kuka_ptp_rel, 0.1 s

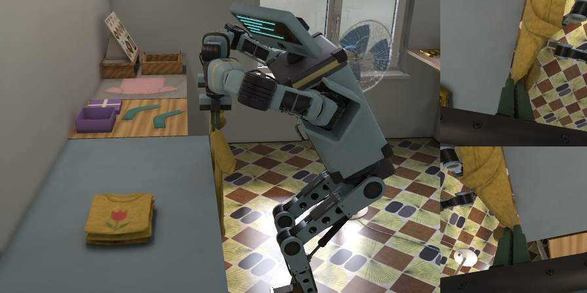R joints 146 36 -100 114 110 -87 -15, 436 -136 214, 1 0 -100, 100 0 1, 2. L joints 147 36 -102 114 -70 86 -15, 435 138 212, 1 2 -100, -100 1 -1, 2. Torso joints 359. Base. Camera 514 1776 853, -5 -92 -40, -100 6 0

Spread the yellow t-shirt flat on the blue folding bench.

R: PTP_REL {A1 0.07, A2 0.05, A3 0.03, A4 0.17, A5 0.02, A6 0.00, A7 0.12}
R: GRIP(3.0)
L: PTP_REL {A1 0.07, A2 0.05, A3 0.03, A4 0.17, A5 0.02, A6 0.00, A7 0.13}
L: GRIP(0.0)
SET_base({forward 23.2, left 0.0, turn_left 0.02})
